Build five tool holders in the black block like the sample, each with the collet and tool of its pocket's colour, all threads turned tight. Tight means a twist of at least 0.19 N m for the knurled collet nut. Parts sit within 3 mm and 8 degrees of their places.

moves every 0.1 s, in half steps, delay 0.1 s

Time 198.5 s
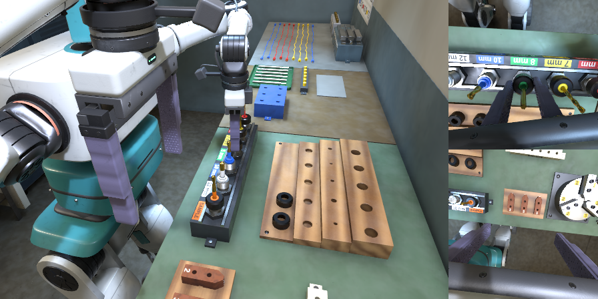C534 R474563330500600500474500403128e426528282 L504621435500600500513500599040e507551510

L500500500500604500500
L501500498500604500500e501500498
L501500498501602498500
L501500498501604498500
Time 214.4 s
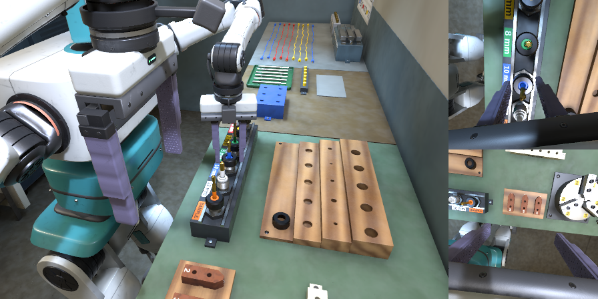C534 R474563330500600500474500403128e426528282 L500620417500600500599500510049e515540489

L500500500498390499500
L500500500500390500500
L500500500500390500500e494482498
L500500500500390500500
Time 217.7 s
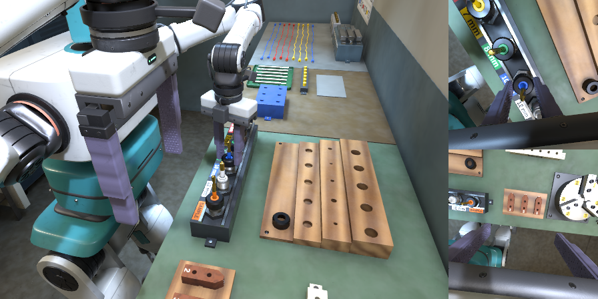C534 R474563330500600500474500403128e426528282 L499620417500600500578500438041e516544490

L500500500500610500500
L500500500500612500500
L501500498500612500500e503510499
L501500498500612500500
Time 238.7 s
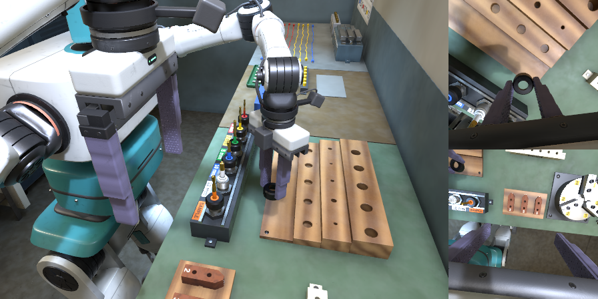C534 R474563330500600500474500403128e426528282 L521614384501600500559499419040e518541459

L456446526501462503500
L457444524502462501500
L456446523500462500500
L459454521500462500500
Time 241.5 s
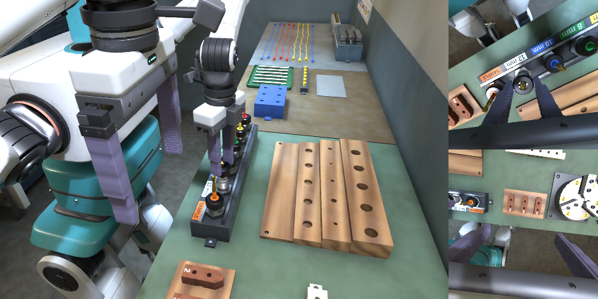C534 R474563330500600500474500403128e426528282 L495614398500600500551500586040e507517466

L500520500500486500500
L500516500500488500500
L500516500500488500500
L500514500500496500500
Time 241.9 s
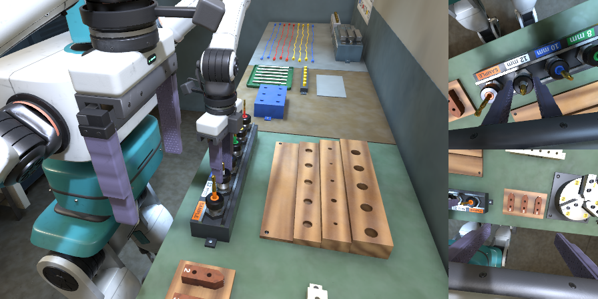C534 R474563330500600500474500403128e426528282 L495618398500600500543500590040e506517465

L500508500500540500500
L500502500500586500500
L500502500500606500500
L500502500500612500500e519532511
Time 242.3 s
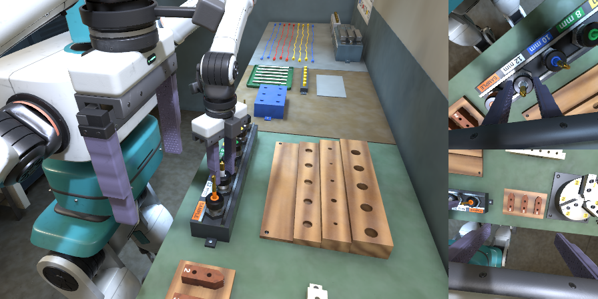C534 R474563330500600500474500403128e426528282 L495619398500600500574500567040e509520465

L500502500500612500500
L500502500500612500500
L500502500500612500500e516528506
L500502500500612500500
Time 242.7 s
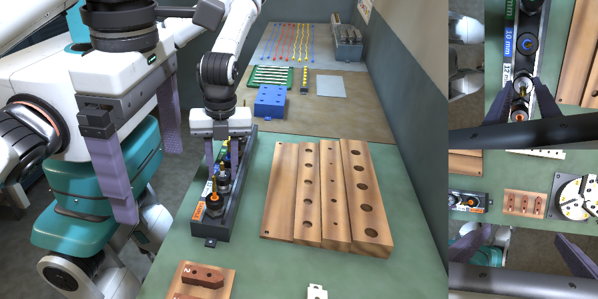C534 R474563330500600500474500403128e426528282 L495619398500600500598500481040e513528467

L500502500500612500500
L500502500500612500500e511526502
L500502500500612500500
L500502500500612500500
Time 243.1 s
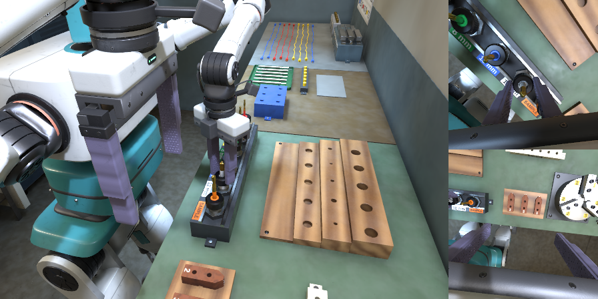C534 R474563330500600500474500403128e426528282 L495619398500600500561500421040e515533468

L500502500500612500500e509524501
L500502500500612500500
L500502500500612500500
L500502500500612500500e506520502
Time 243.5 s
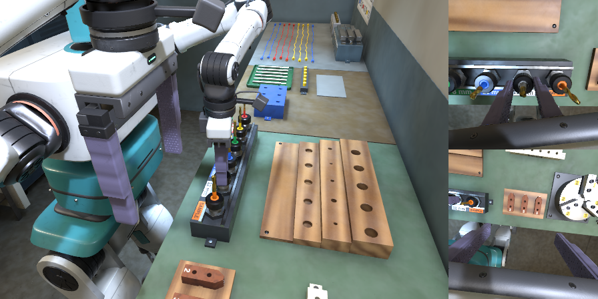C534 R474563330500600500474500403128e426528282 L495619398500600500472500404040e518539469

L500502500500612500500
L500502500500612500500
L500502500500612500500e504516501
L500502500500604500510
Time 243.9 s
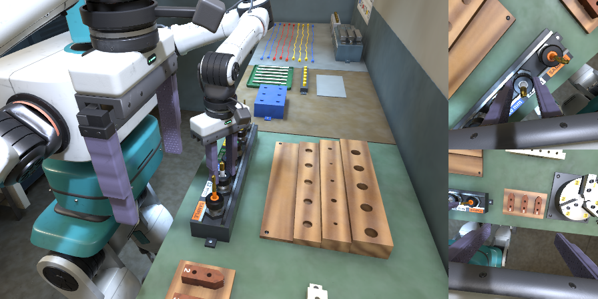C534 R474563330500600500474500403128e426528282 L495619398500600500416500446040e519543469

L500502500500566500500
L500502500500526500500
hold
hold
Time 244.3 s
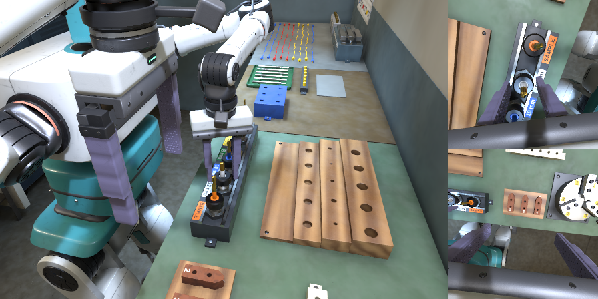C534 R474563330500600500474500403128e426528282 L495619398500600500401500483050e519545469

L500500500
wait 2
L500500500500454500500
L500500500500408500500
L500500500500390500500e494478498
L500500500500388500500
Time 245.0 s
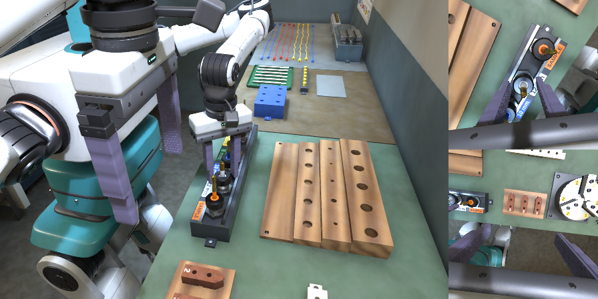C534 R474563330500600500474500403128e426528282 L495619398500600500412500452050e519544469

L500500500500390500500
L502500501500390500500
L500500500500388500500e493476500
L500500500500388500500
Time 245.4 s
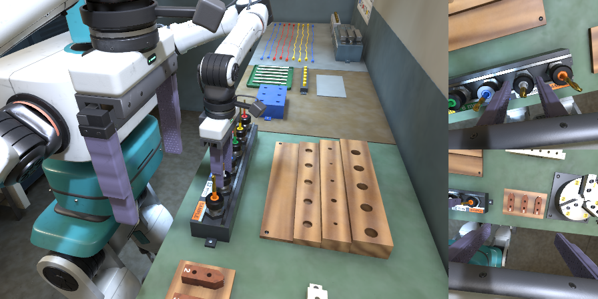C534 R474563330500600500474500403128e426528282 L495620398500600500487500401050e517538468

L500500500500390500500
L500500500500390500500e491476499
L500500500498390499500
L500500500498390499500
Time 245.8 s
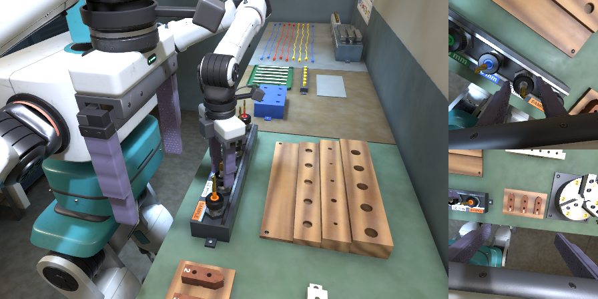C534 R474563330500600500474500403128e426528282 L495620398500600500556500417050e516534468

L500500500499390502500e488474497
L500500500499390502500
L500500500500390500500
L500500500500390500500
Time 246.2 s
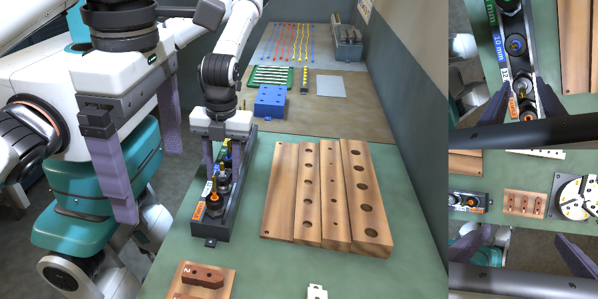C534 R474563330500600500474500403128e426528282 L495620398500600500600500496050e513527467

L500500500500388500500e482468490
L500500500500388500500
L500500500500390500500
L500500500500390500500
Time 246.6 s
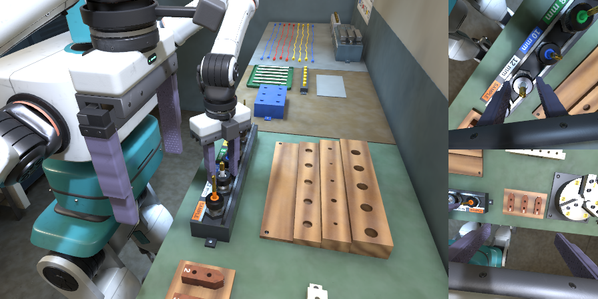C534 R474563330500600500474500403128e426528282 L495620398500600500577500564050e510522465

L500500500500390500500e476464486
L500500500500390500500
L500500500500390500500
L500500500500390500500
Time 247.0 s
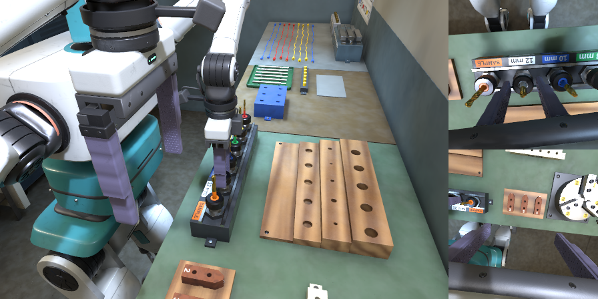C534 R474563330500600500474500403128e426528282 L495620398500600500505500600050e505515463

L500500500500390500500
L500500500500396500483
L500500500500434500500
L500500500500474500500
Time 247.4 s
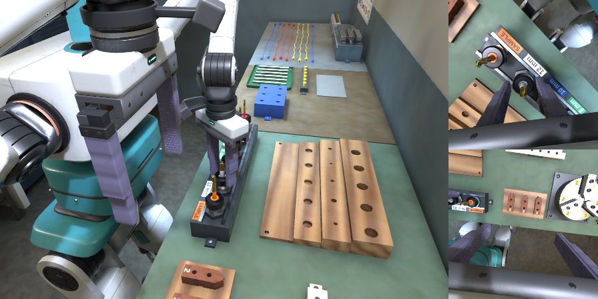C534 R474563330500600500474500403128e426528282 L495620398500600500426500567050e498507458

L500500500500494500500
hold
hold
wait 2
L500500500500546500500
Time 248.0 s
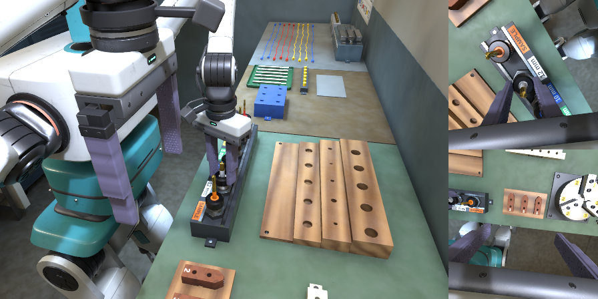C534 R474563330500600500474500403128e426528282 L495620398500600500422500563041e497507458

L500500500500594500500
L500500500500610500500e531532518
L500500500500610500500
L500500500500610500500
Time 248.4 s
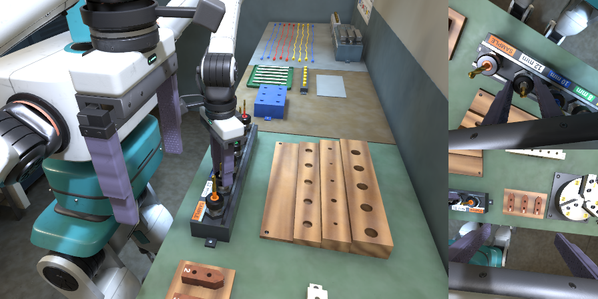C534 R474563330500600500474500403128e426528282 L495620398500600500477500597041e504514462

L500500500500612500500
L500500500500612500500
L500500500500610500500
L500500500500610500500e518530510
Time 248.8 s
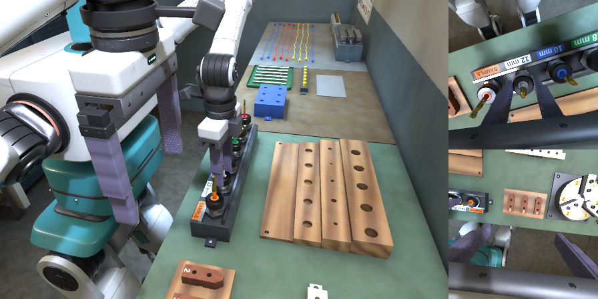C534 R474563330500600500474500403128e425528282 L495620398500600500548500588041e508520465

L500500500500612500500
L500500500500612500500
L500500500501610498500
L500500500501610498500e512522503
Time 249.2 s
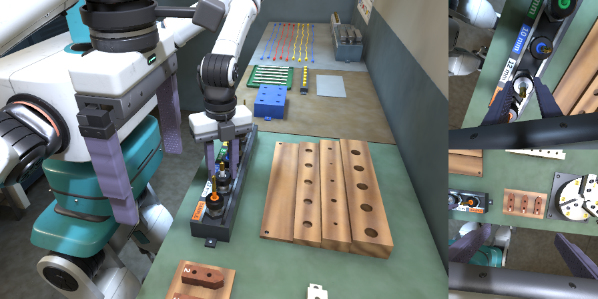C534 R474563330500600500474500403128e426528282 L495620398500600499597500524041e513527467

L500500500500612500500
L502500501500612500500
L502500501500612500500e509522501
L500500500501610498500
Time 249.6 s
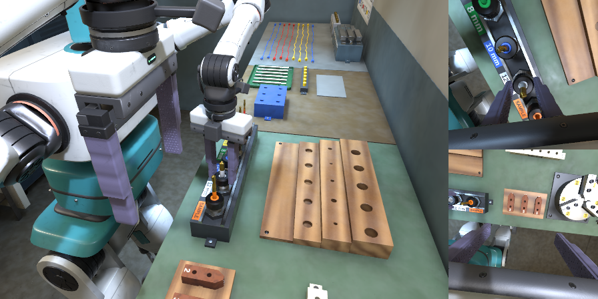C534 R474563330500600500474500403128e426528282 L495620398500600500583500444041e516533468

L500500500501610498500
L500500500500612500500
L500500500500612500500e507520504
L500500500500612500500
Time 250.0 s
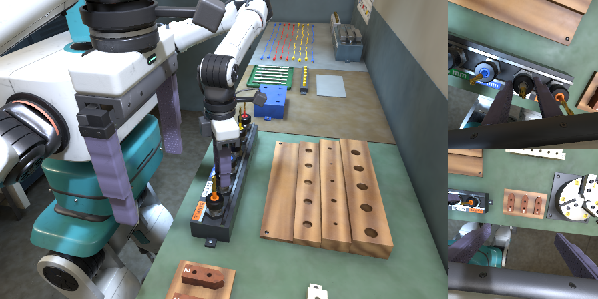C534 R474563330500600500474500403128e426528282 L495620398500600500514500401041e517538468

L500500500500610500500
L500500500500610500500e505516503
L500500500500612500500
L500500500500612500500
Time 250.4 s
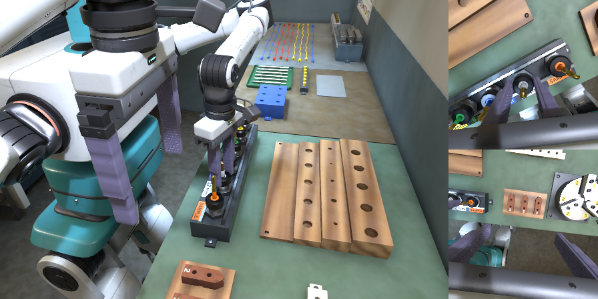C534 R474563330500600500474500403128e426528282 L495620398500600500436500423041e519542469

L500500500500604500510e503512499
L500500500500564500509
L500500500500524500500
hold
